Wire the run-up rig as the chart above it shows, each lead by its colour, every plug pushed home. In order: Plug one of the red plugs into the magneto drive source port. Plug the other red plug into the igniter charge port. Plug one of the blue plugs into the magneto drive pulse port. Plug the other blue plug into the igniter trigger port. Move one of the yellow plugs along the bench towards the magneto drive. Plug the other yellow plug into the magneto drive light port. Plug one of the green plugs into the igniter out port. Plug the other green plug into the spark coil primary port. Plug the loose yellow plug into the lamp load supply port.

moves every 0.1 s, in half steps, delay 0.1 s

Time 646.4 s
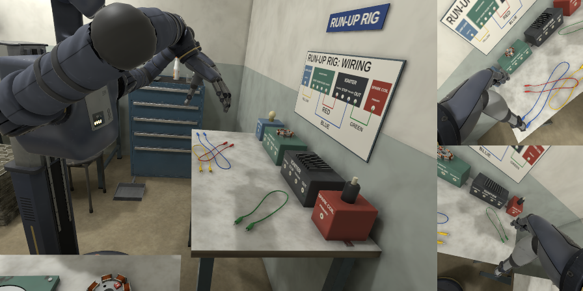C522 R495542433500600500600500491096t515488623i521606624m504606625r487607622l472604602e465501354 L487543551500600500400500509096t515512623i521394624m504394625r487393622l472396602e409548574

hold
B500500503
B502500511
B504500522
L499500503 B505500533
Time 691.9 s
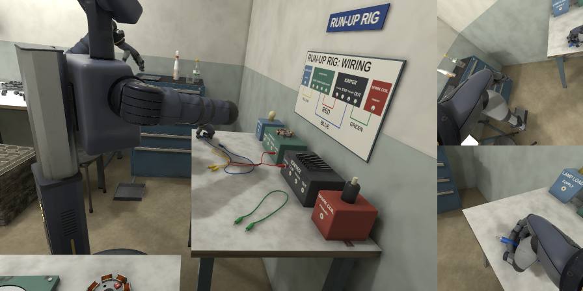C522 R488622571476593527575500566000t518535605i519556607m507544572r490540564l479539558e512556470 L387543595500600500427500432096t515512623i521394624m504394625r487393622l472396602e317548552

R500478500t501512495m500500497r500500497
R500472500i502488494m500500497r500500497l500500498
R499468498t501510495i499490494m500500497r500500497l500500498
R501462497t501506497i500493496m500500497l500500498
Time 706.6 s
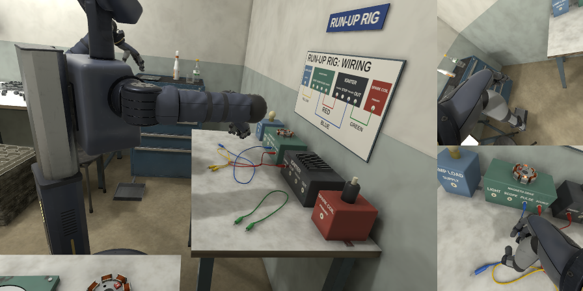C522 R532601536488593535598516493012t517528606i517565607m507544574r490540566l479539559e531543443 L387543595500600500427500432096t515512623i521394624m504394625r487393622l472396602e317548552

R485504506502466493500
R484504508502466493500
R484504508502466495500
R484504508502466495500
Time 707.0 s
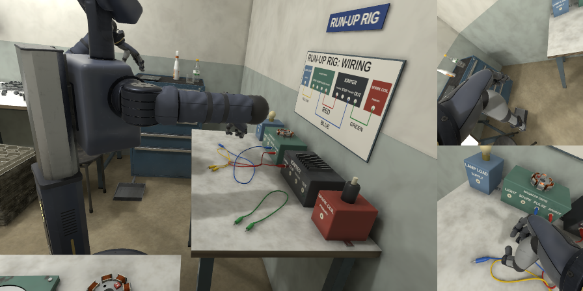C522 R529602538484593532598511519012t517528606i517565607m507544574r490540566l479539559e532543440 L387543595500600500427500432096t515512623i521394624m504394625r487393622l472396602e317548552

R484504508502466495500
R484504508504466494500
R483504507504468494500
R485506506504468494500
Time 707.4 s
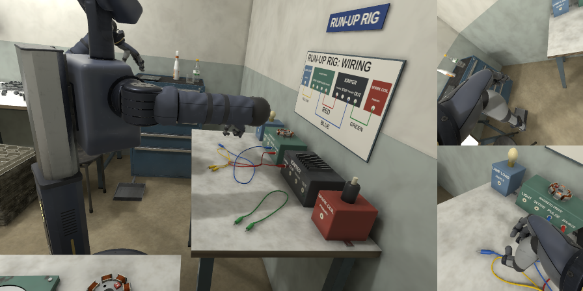C522 R525603539480593529590506544012t517528606i517565607m507544574r490540566l479539559e533544437 L387543595500600500427500432096t515512623i521394624m504394625r487393622l472396602e317548552

R486508508505468496500
R486512508505470496500
R489518504503476497500
R494528502502486499500
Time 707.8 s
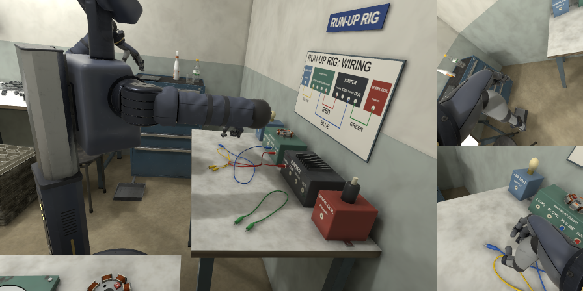C522 R521606541477594527576501565012t517528606i517565607m507544574r490540566l479539559e534546435 L387543595500600500427500432096t515512623i521394624m504394625r487393622l472396602e317548552

R496532501502492499500
R498522501
hold
hold
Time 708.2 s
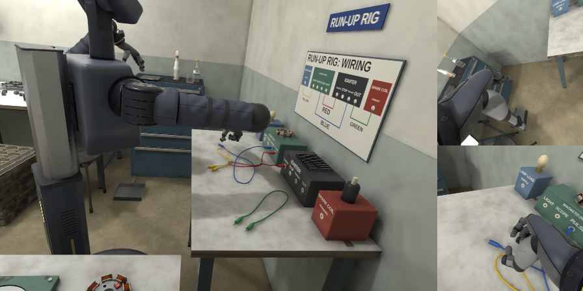C522 R521611541476593526574500568012t517528606i517565607m507544574r490540566l479539559e534548435 L387543595500600500427500432096t515512623i521394624m504394625r487393622l472396602e317548552

hold
R492512507500502500500
R485524517500504500500
R482530520500504500500
R484528519500504500500
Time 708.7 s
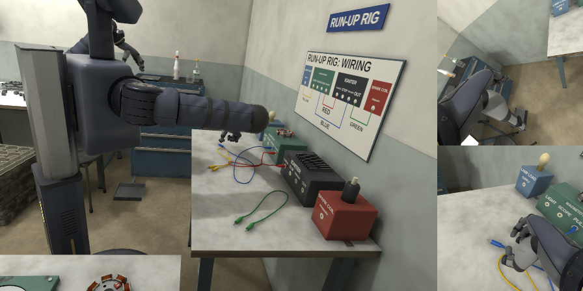C522 R519614544476593527575500566012t517528606i517565607m507544574r490540566l479539559e532552438 L387543595500600500427500432096t515512623i521394624m504394625r487393622l472396602e317548552

R488528513
R492528507
R495524504
R500518500
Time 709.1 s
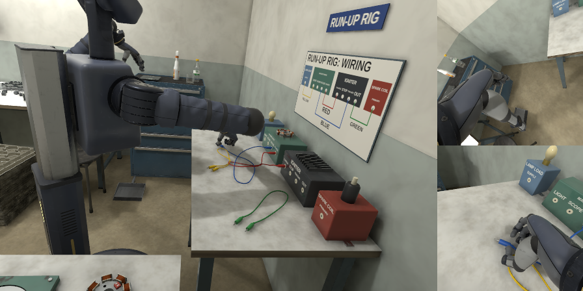C522 R517620546477593527576500565012t517528606i517565607m507544574r490540566l479539559e530555442 L387543595500600500427500432096t515512623i521394624m504394625r487393622l472396602e317548552

R499510498
R500504500
R500502500
hold
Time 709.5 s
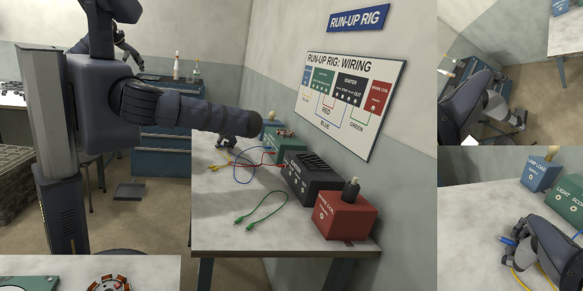C522 R517622546477593527576500565012t517528606i517565607m507544574r490540566l479539559e530556442 L387543595500600500427500432096t515512623i521394624m504394625r487393622l472396602e317548552

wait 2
Rt500505500i500495500
hold
Ri500495500
Rt500502500i500495500
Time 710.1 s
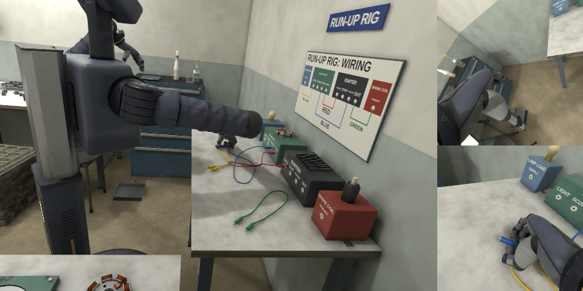C522 R516622546477593527576500565006t517531607i518562608m507544574r490540566l479539559e530556442 L387543595500600500427500432096t515512623i521394624m504394625r487393622l472396602e317548552

Ri500495500
Rt500502500i500495500
Rt500499500i500499500
Rt501504497i501496497m500500499r500500499l500500499
